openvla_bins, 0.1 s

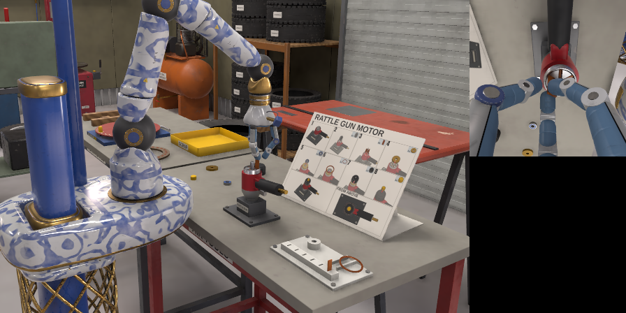R 71 -7 1514, 0 96 28, -100 1 -2, 6, tips 0 -16 147, 8 4 147, -7 4 147. Base. Camera 637, 0 -95 -30

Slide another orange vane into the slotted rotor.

128 130 129 128 128 128 0 128 128 128 128 128 128 128 128 128 128 128 128
